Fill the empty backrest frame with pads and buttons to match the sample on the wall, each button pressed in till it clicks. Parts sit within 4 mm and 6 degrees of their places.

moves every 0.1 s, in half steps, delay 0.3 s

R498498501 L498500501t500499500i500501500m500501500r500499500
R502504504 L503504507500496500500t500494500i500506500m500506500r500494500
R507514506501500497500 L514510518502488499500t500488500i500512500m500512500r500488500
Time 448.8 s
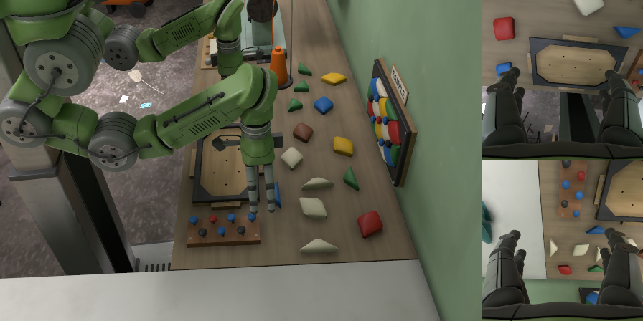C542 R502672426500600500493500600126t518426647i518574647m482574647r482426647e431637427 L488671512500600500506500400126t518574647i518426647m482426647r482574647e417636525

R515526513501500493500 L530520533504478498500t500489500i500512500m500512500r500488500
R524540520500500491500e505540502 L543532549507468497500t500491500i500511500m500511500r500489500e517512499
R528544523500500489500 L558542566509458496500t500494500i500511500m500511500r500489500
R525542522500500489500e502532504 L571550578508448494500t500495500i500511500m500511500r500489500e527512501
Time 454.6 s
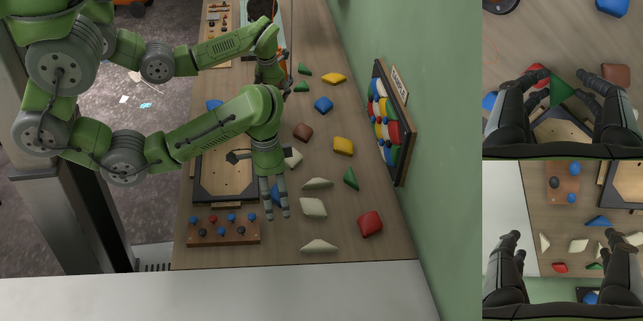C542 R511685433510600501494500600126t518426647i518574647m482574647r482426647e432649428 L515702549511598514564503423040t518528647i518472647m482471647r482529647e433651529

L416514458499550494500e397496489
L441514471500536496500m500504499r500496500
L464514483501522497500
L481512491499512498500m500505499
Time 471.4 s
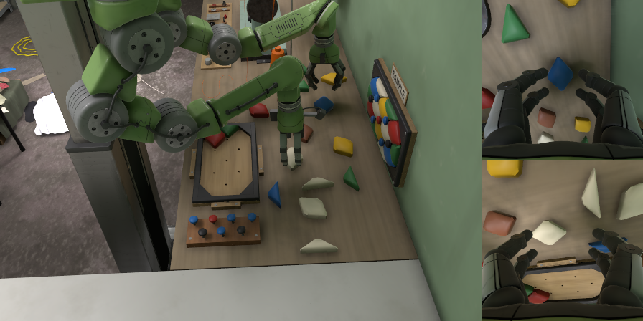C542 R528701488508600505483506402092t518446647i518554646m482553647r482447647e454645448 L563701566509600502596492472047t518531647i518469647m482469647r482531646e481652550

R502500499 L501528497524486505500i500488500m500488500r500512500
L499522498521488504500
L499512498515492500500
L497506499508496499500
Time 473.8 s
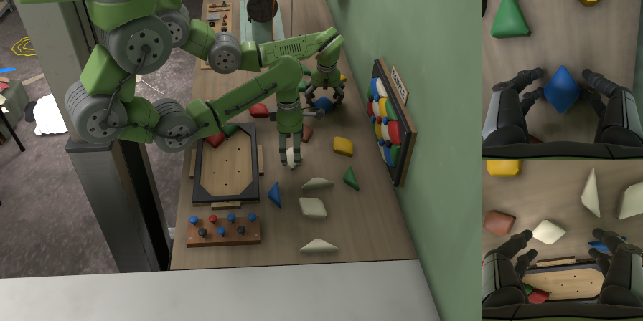C542 R528701488509600505483506402092t518446647i518554646m482553647r482447647e454645448 L562717566504597524599499484059t518537647i518463647m482461647r482538646e483656546

L497472499
L494450496
L483434490m500502500
L448436472498496501500r500498499
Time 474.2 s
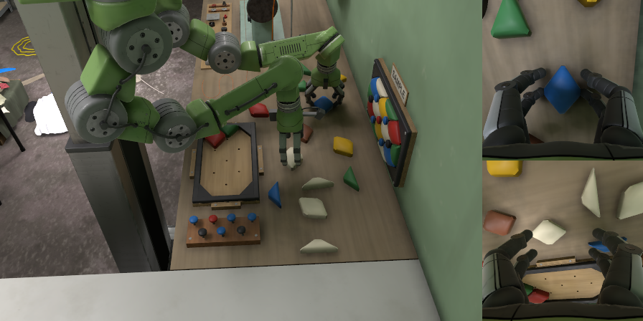C542 R528701488509600505483506402092t518446647i518554646m482553647r482447647e454645448 L562716566504597524599499484056t518536647i518465647m482461647r482539647e482656546

L409450453499494503500
L387472443501494502500r500497499
L381490439501492502500
L380500437499492503500
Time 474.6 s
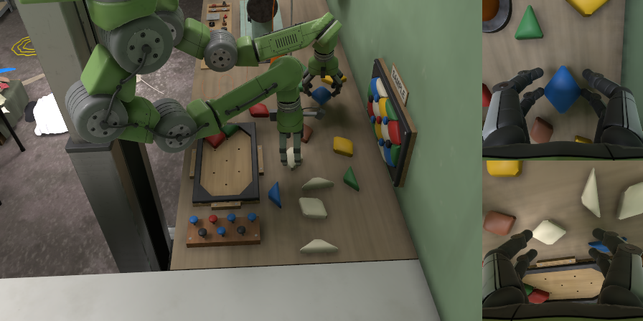C542 R528701488508600505483506402092t518446647i518554646m482553647r482447647e454645448 L557704563505597523599499485060t518538647i518462647m482461647r482539647e478654545

L381502439499492503500
L381502439499492503500m500503500r500497500
L381502439500492504500m500503499
L379502440500492504500
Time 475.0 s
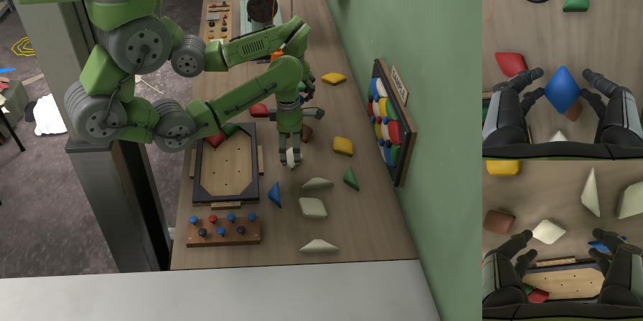C542 R528700487509600505483506402092t518446647i518554646m482553647r482447647e454645448 L532700550504597524599498490060t518538647i518462647m482461647r482539646e455655543

L382504441499492503500
L402512451499494503500m500503500r500496500
L425520463499496503500
L453524477499496503500m500504500
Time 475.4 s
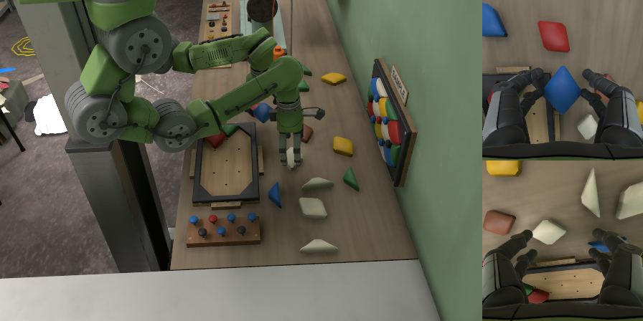C542 R528701488509600505483506402092t518446647i518554646m482553647r482447647e455645448 L507700537502597524600499496060t518538647i518462647m482461646r482539647e435654549

L480524489
L493516494
L495508498
hold
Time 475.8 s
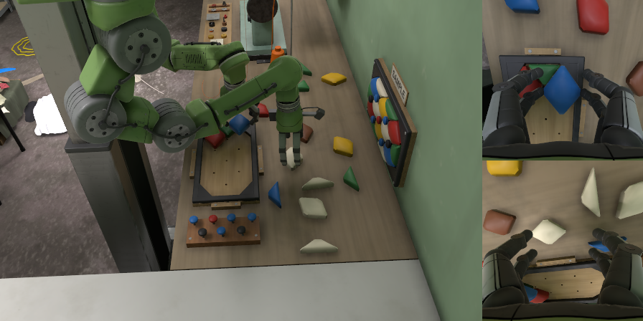C542 R528700488509600505483506402092t518446647i518554646m482553647r482447647e455645448 L490704529502597524600498499060t518538647i518462647m482461647r482538647e428654559

Lm500505500
hold
Lr500496500
hold
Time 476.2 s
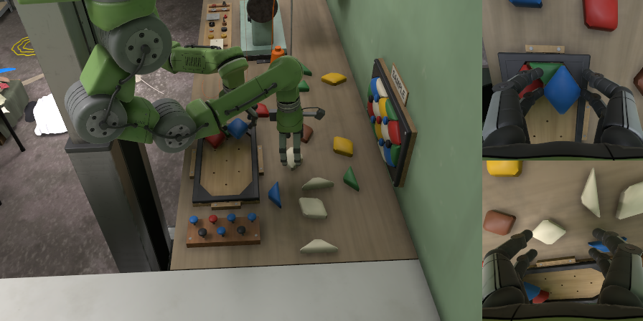C542 R528701488509600505483506402092t518446647i518554646m482553647r482447647e455645448 L489706528501597524600499500060t518538647i518462647m482461647r482538647e428655560

Lr500495499
L499500498
L502508495504500500500
L502514490508500499500m500505499
L501516493508500499500
L499514498t500503500i500497500m500502499r500498500
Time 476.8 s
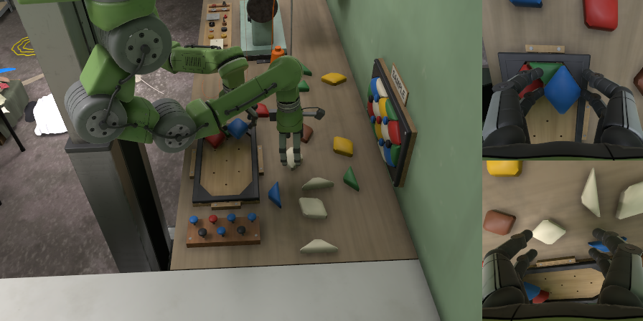C542 R528701488509600505483506402092t518446647i518554646m482553647r482447647e455645448 L489707528501597524600499500060t518538647i518462647m482462647r482538647e428655560

L498508501m500501500r500499500
L495502504i500497500m500500499
Lr500500499
Lm500500499
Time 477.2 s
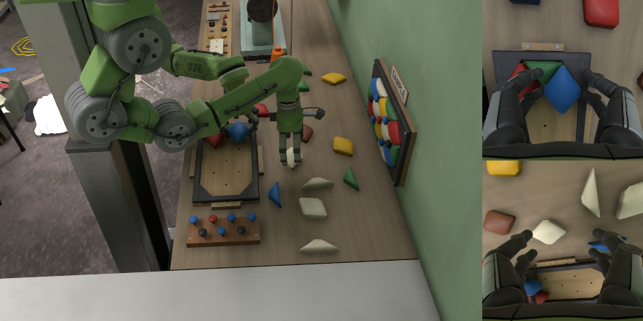C542 R528701488509600505483506402092t518446647i518554646m482553647r482447647e455645448 L490710527501596529600499500061t518539647i518462647m482462646r482539646e431656559

Lm500500501r500501500
L499500498m500499501
hold
Lm500499500r500501500
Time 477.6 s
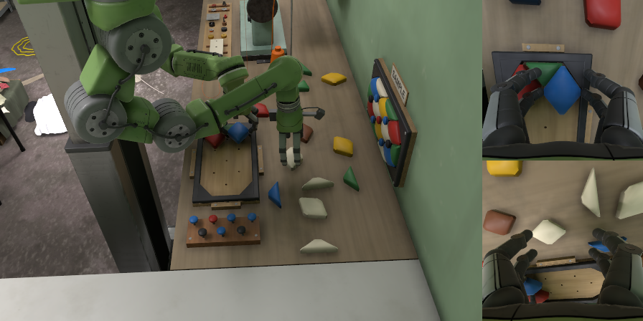C542 R528701488509600505483506402092t518446647i518554646m482553647r482447647e455645448 L489710528501596529600499500066t518541647i518459647m482461646r482539646e430656560

Lm500499500
hold
L500498500
hold
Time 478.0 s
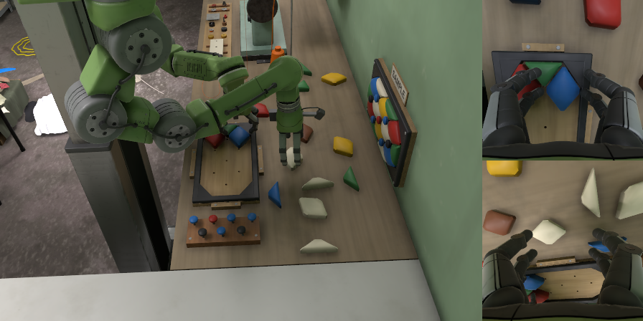C542 R528701488509600505483506402092t518446647i518554646m482553647r482447647e455645448 L489710528501596529600499500066t518541647i518459647m482459647r482541646e430656560

R500500500500502500500t500503500i500496501m500498500r500502500 L498496501
R507500497498508501500t500508500i500490501m500492500r500508500 L498484501
R516500491496516502500t500512500i500487500m500488500r500512500 L505470502497500499500
R528498485492530501500i500488500m500488500r500512500 L528462514490500498500
R540500482489542500500t500506500i500488500m500488500r500512500 L555464530485500496500
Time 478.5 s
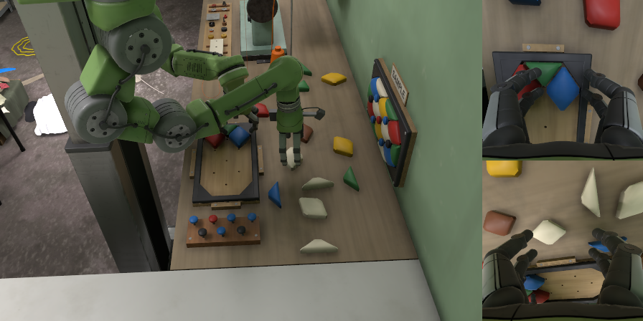C542 R528701488509600505481506402089t518448647i518553647m482553647r482447647e455645448 L489709528501596529600499499066t518541647i518459647m482459647r482541646e430656560

R553500477487552499500t500504500i500488500m500488500r500512500 L583474544477500493500
R560500473484560498500t500504500i500489500m500489500r500511500 L600486552472502491500
R564500472485564496500t500508500i500495500m500495500r500505500 L592492549476502491500
R564502472484564494500t500504500 L572494540481500491500
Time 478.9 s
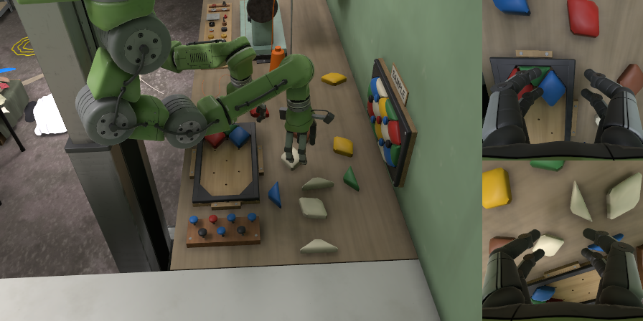C542 R535701484507600496457500410063t518459647i518538647m482538647r482462647e461645451 L498702532503598519600497500066t518541647i518459647m482459647r482541646e429654556

R562500473483562490500t500505500i500493499m500493499r500507499 L547496527488500492500
R560500473481560487500t500502500i500498500m500498500r500502500 L527498517494500496500
R560502473482560484500t500505500 L510498507497500497500
R559506474482558484500t500501500i500501500m500499500r500501500
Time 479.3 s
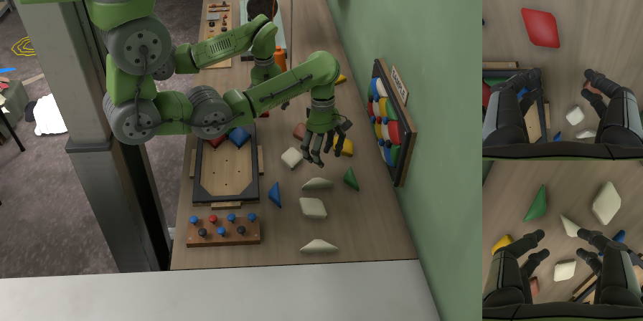C542 R550701477504598481420492441050t518465647i518531647m482531647r482469647e475643457 L517701542509600502600491500066t518541647i518459647m482459647r482541646e436658545

R547512477485546487500t500504499i500494498m500494498r500506498
R532518484490532487500t500503500i500501500m500501500r500499500
R516522491494516492500m500502500r500498500
R505518498498506496500
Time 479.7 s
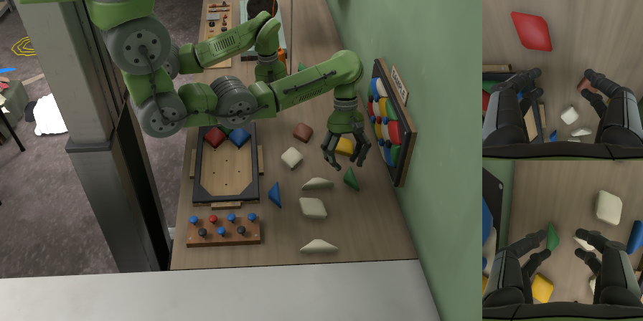C542 R563702471502594466402496483043t518468647i518528647m482528647r482472647e489641462 L519700543510599500599490500066t518541647i518459647m482459647r482541646e438658544

R498510501
R497504499
hold
hold
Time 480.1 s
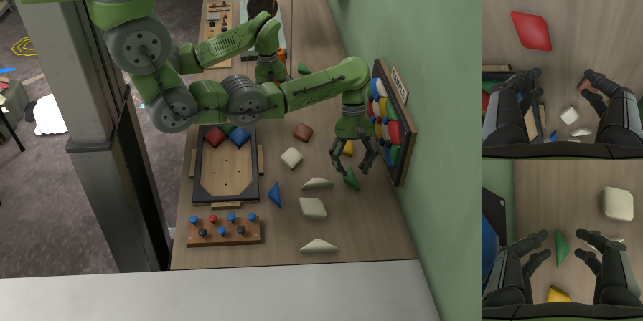C542 R567707470501593462400499495041t518472647i518528647m482528646r482472646e494642464 L519701543510599500599490500066t518541647i518459647m482459647r482541646e438658544

hold
R498512501
R499526503502498499500
R499534503
R498536501t500503500i500497500m500498500r500502500
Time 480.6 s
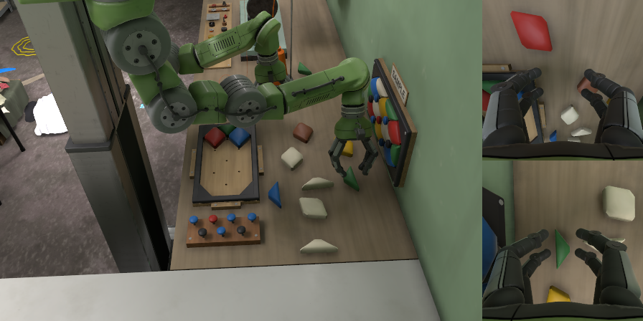C542 R567707470502593462400500494041t518472647i518529647m482529646r482471646e494642464 L519701543510599500599490500066t518541647i518459647m482459647r482541646e438658544

R498528501t500505500i500495500m500496500r500504500
R497518499t500505500
R497508499t500505500i500495500m500496500r500504500
Rt500504500i500495500m500496500r500504500
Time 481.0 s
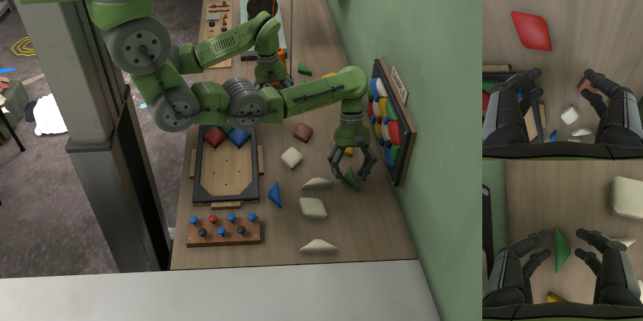C542 R567714470502593463400500494040t518472647i518528647m482528646r482471646e495644464 L519700543510599500599490500066t518541647i518459647m482459647r482541646e438658544

Rm500496500r500504500
Ri500499500m500499500r500501500
Rt500504499i500495499m500495499r500506499
Rt500505498i500494498m500493498r500507498
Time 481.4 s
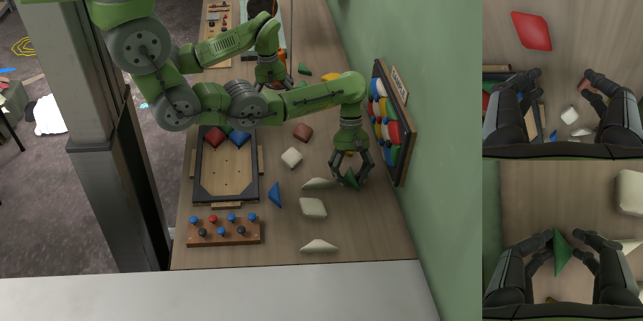C542 R567717470502593463400500494028t518479647i518522647m482524646r482476646e495645464 L519701543510599500599490500066t518541647i518459647m482459647r482541646e438658544

Rt500505499i500493498m500492498r500508498
R497492499t500502500i500497499m500494499r500506499
R497482499t500498501i500502501m500497500r500503500
R497464499500498500500t500494501i500506502m500499500r500501500
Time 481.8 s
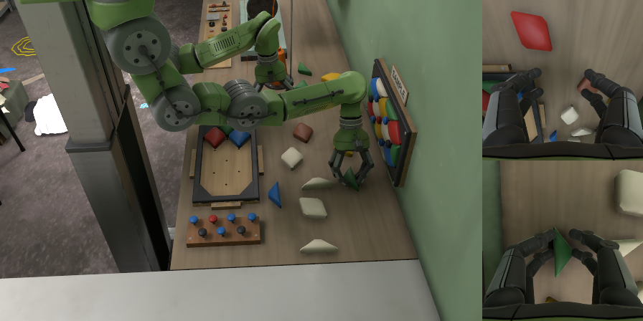C542 R567717470502593463400500494017t518484645i518517645m482522646r482478646e495645464 L519701543510599500599490500066t518541647i518459647m482459647r482541646e438658544

R494446501501496502500t500494501i500507502m500499500r500501500
R474436511503480507500r500501500
R448438521509460516500
R429458527513444520500i500501500
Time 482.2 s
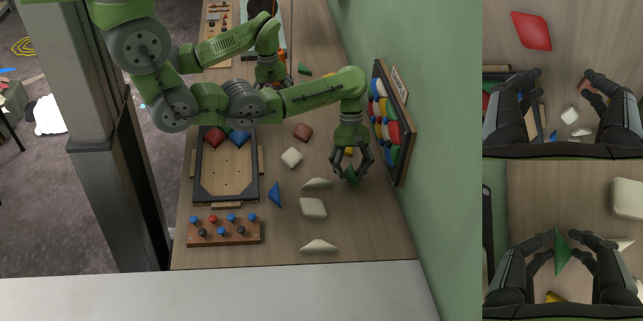C542 R566711470503593463400500492021t518481646i518518646m482523647r482478647e494644464 L519701543510599500599490500066t518541647i518459647m482459647r482541646e438658544

R422480530514436522500
R419494534513434520500m500498499r500502499 L499498498
R419500534515434520500e438494479 Le503502501
R419502534516432517500m500497499
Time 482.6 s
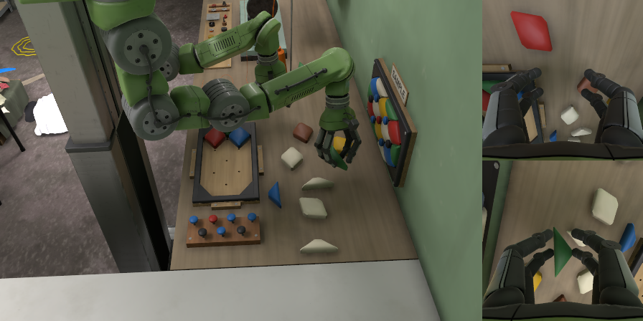C542 R555701475504596472409492460027t518479647i518522647m482523647r482477647e484642461 L519701543510599500599490500066t518541647i518459647m482459647r482541646e438658544

R420500531515432515500r500502499
R418500532515430513500m500497500r500503499
R419500534516430511500e442512473
R419502534517432508500e443520470 Le500496500
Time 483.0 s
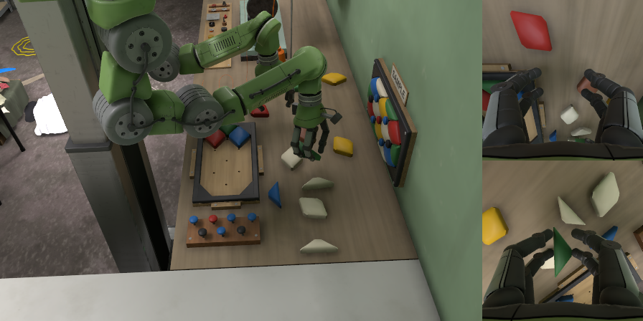C542 R537700483503599484442489420027t518479647i518522647m482523646r482477647e470642457 L519700543510599500599490500066t518541647i518459647m482459647r482541646e438658544

R419502534518432505500e445518470
R419500534517430503500m500497499e446508467
R418502532516430502500r500504500e449504464
R419502534516430497500e453512462 Le500498500
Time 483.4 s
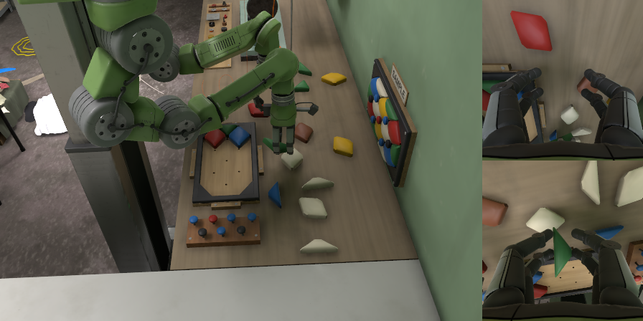C542 R520700491502600497490497401027t518479647i518522647m482522647r482477646e457644451 L519700543510599500599490500066t518541647i518459647m482459647r482541646e438658544

R419502534517430495500m500497499
R419500534517430495500r500504499
R419500534516432493500m500496499
R420502531517432490500
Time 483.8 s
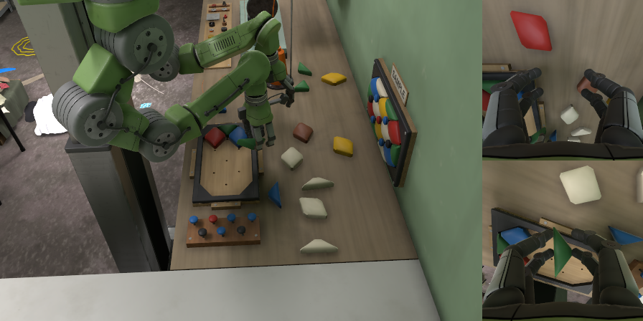C542 R503700499502599510542508410027t518478647i518522647m482522647r482478647e445646443 L519700543510599500599490500066t518541647i518459647m482459647r482541646e438658544

R418502532519432487500
R419502534518432486500
R421504533518434481500
R430510529516442482500r500504498
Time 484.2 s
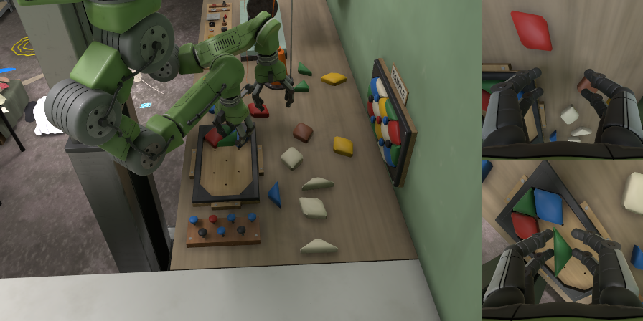C542 R485700506501597523582512444027t518478647i518522647m482522647r482478647e438647433 L519700543510599500599490500066t518541647i518459647m482459647r482541646e438658544

R442516523514452487500m500495499
R462520517509468491500
R482524508505486496500
R493520503504494498500
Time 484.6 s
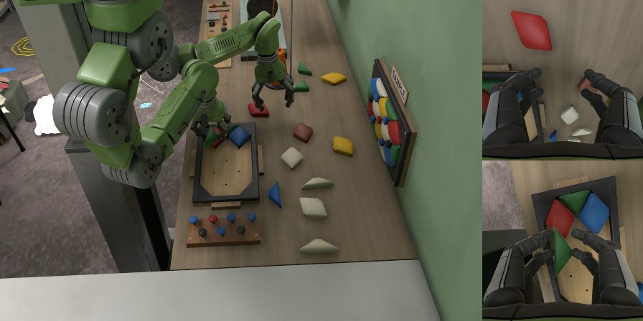C542 R469702513501594534599503488027t518478647i518522647m482522647r482478647e438647423 L519700543510599500599490500066t518541647i518459647m482459647r482541646e438658544

R496510502
hold
Rr500505499
hold
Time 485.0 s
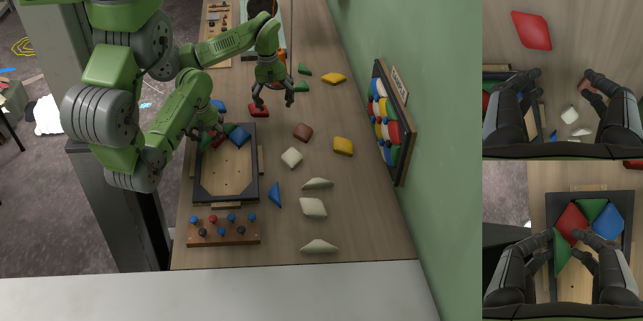C542 R465706515500593537600500500027t518478647i518522647m482522647r482478646e439648420 L519700543510599500599490500066t518541647i518459647m482459647r482541646e438658544

Rm500495498
hold
R500500500
Rr500505499
Rm500495499
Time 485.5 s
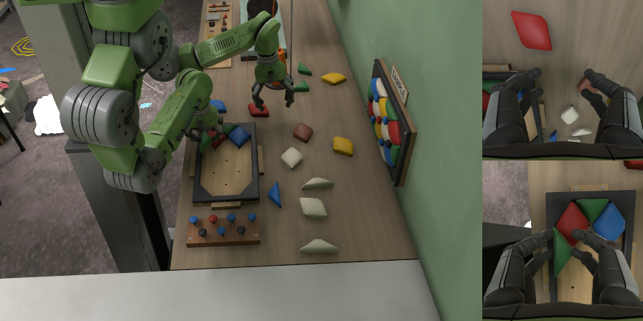C542 R465706515500593538600500500027t518478647i518522647m482522647r482478646e439648420 L519700543510599500599490500066t518541647i518459647m482459647r482541646e438658544

R500500500
Rr500506499
R500500500
hold
R500500500
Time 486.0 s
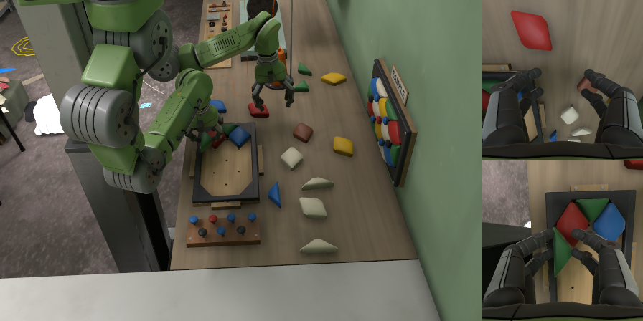C542 R465706515500593538600500500027t518478647i518522647m482522646r482478647e439648420 L519700543510599500599490500066t518541647i518459647m482459647r482541646e438658544

hold
R500502500
R500508500498498501500
R500516500497498503500t500496500i500504500m500498499r500502499
R498518501m500499499r500501499e501518506 Le500498500
R498518501t500497500i500503500e501518502
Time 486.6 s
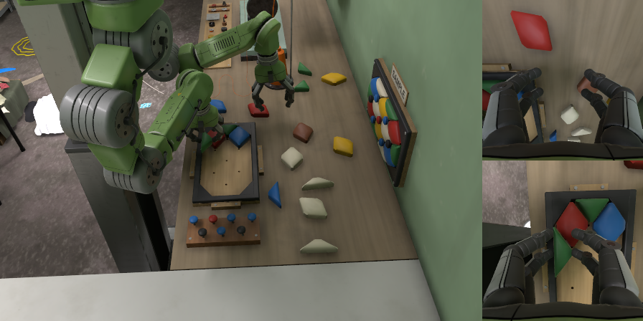C542 R465707515500593537600500500027t518478647i518522647m482522647r482478647e439648420 L519700543510599500599490500066t518541647i518459647m482459647r482541646e438658544

R500512500m500500499r500501499
R500506500r500500499
R498504501
Rm500500501r500499500
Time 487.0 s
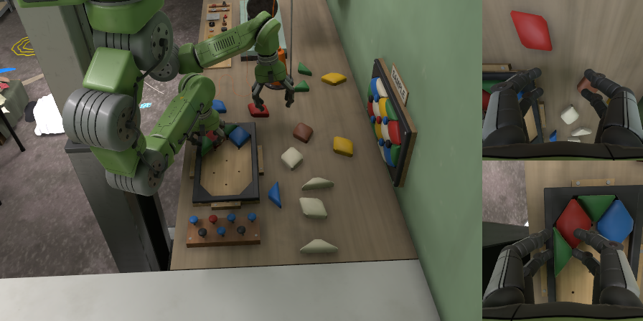C542 R465710516498593536600502500034t518475647i518525647m482523646r482477646e439651421 L519700543510599500599490500066t518541647i518459647m482459647r482541646e438658544

Rm500501501
Rr500499501
Rm500501500r500498501
Rm500501500
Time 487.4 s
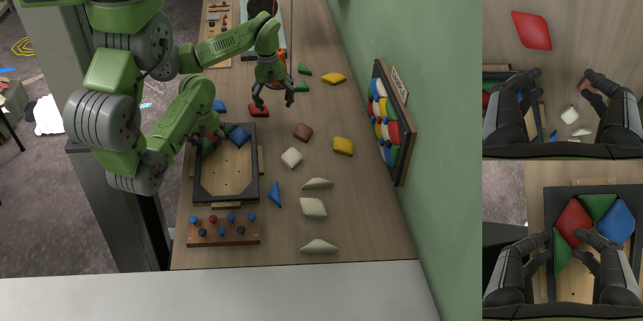C542 R465711516498593536600502500034t518475647i518525647m482524646r482477646e439651421 L519700543510599500599490500066t518541647i518459647m482459647r482541646e438658544

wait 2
R503484497
R507468490496504502500e496506502 Le500498500
R526468471491520504500e490516507 Le500496500
R548474450484536507500
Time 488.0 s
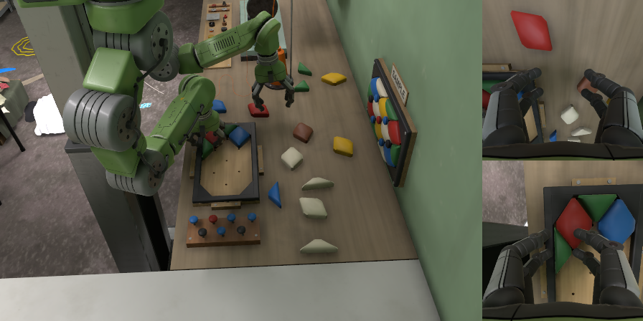C542 R465711516498593536600502500034t518475647i518525647m482525647r482475647e439651421 L519700543510599500599490500066t518541647i518459647m482459647r482541646e438658544

R567482429478550510500
R578490415474560511500
R582498409475564513500
R583500405477566512500 L501500497500502500500t500497500i500503500m500503500r500497500
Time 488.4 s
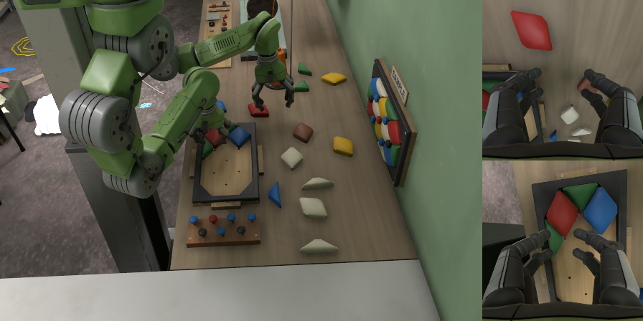C542 R471705509500595531599505486034t518475647i518525647m482525647r482475647e436653422 L519700543510599500599490500066t518541647i518459647m482459647r482541646e438658544

R582502403476568510500 L505500487502510499500t500492500i500508500m500508500r500491500
R580502404476568510500 L510500469503518497500t500495500i500504500m500504500r500496500
R580502404478568510500 L520500445504532494500t500495499i500507499m500507499r500493499
R581500401480568509500 L529500426507544490500t500498500i500502500m500502500r500498500
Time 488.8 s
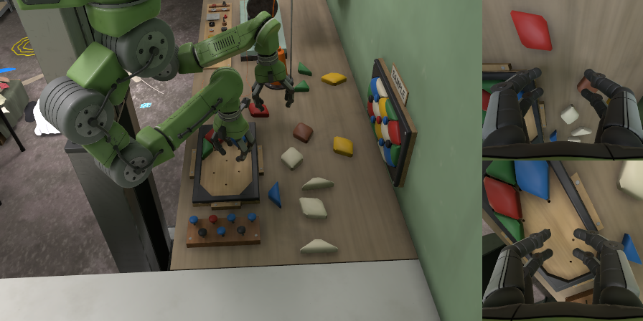C542 R489704489500599515581508442034t518475647i518525647m482525647r482475647e431650430 L519700543510599500599490500066t518541647i518459647m482459647r482541646e438658544

R580498399484568507500 L538502407510556489500t500495500i500505500m500505500r500496500
R579496397486568508500 L541502390510564489500t500495500i500505500m500504500r500496501
R578496395487570510500 L542502383512568488500t500498500i500503500r500497500
R578494395489570509500 L542502383514568487500t500495499i500509499m500509499r500491499
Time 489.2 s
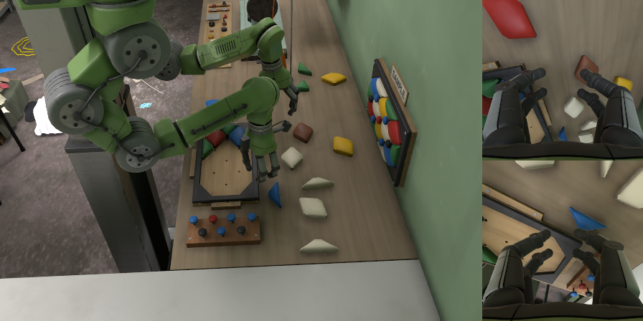C542 R506704468495600501542503409034t518475647i518525647m482525647r482475647e437650441 L523700532515599501596486476052t518534646i518466646m482466646r482533646e441658545

R577494396489568509500 L543500385516568486500t500499500i500501500m500501500r500499500
R574494395487568506500 L543500385517568488500t500495499i500506499m500505499r500495499
R571492394488566497500 L542502383519568487500t500501501i500498501m500498501r500502501
R569490393488564488500 L542504387519566487500
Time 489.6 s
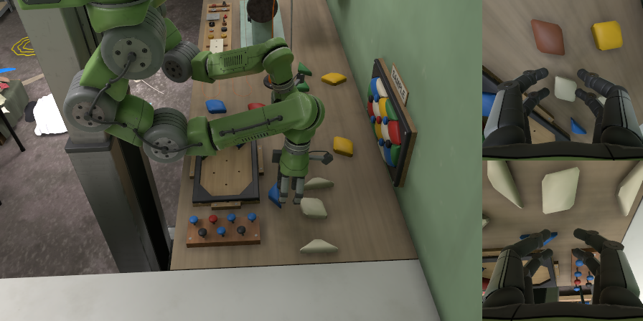C542 R523704445486599498491497400034t518475647i518525647m482525647r482475647e455649445 L533701507523597502572484432043t518529646i518471646m482471646r482529646e453659541

R564490393490564476500 L533510407517556490500
R560490397491560469500 L525514428514542492500t500501500i500498500
R550490410493552470500 L515520459507524495500r500501500
R539490430498540475500 L504522485501512497500
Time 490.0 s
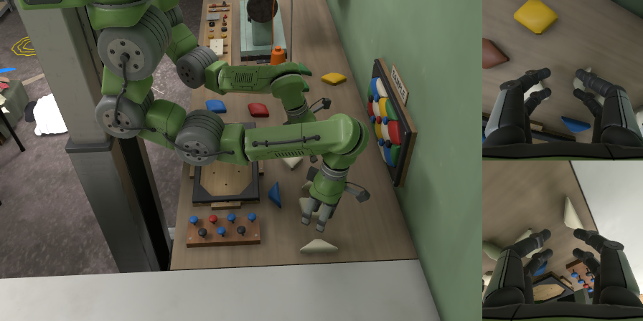C542 R539703422485599498444490418034t518475647i518525647m482525647r482475647e473648440 L543702482533594503528493404039t518528647i518473647m482472647r482527646e465658529

R526492454498526481500 L499516498
R514494472499516487500 L499506503
R506496489499508492500 L499500503499500498500
L499500503
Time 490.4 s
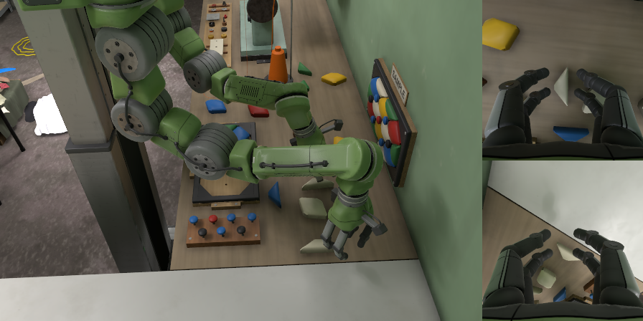C542 R551701403504600498416502446034t518475647i518525647m482525647r482475647e478652433 L547706471536593503507500400042t518529647i518471647m482472647r482529647e470657523

hold
hold
hold
R498498501
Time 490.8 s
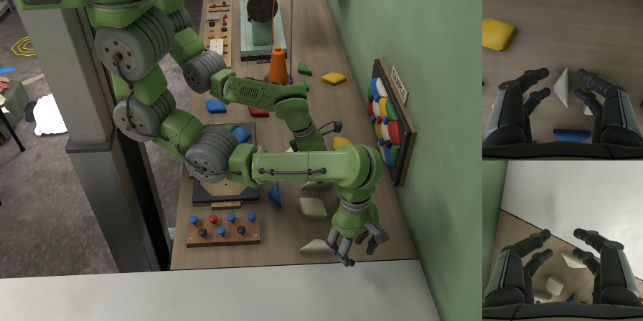C542 R553701399509599497413507452034t518475647i518525647m482525647r482475647e478653432 L547707471537593503507500400042t518529647i518471647m482472647r482529647e469657523

hold
L497498503
R497498503
hold
L499500503
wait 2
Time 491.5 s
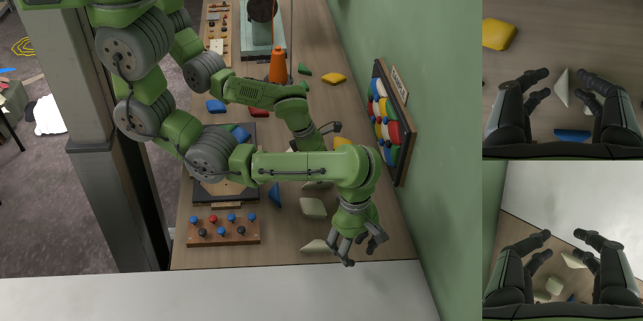C542 R553701399510599496413507452034t518475647i518525647m482525647r482475647e478653432 L547707471537593502507500400042t518529647i518471647m482472647r482529647e469658524

L499500503500498500500
L497504503500496500500
L498512505
L498520505500498500500
L497528503
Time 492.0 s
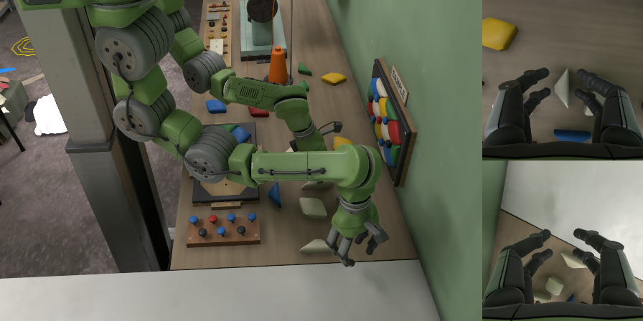C542 R553701399510599496413507452034t518475647i518525647m482525647r482475647e478653432 L548708471537593503508500400042t518529647i518471647m482472647r482529647e469658524

L498532501t500497500i500503500m500503500r500497500
L498526501t500494500i500506500m500506500r500495500
L497516503r500495500
L497508503t500494500i500506500m500506500r500495500
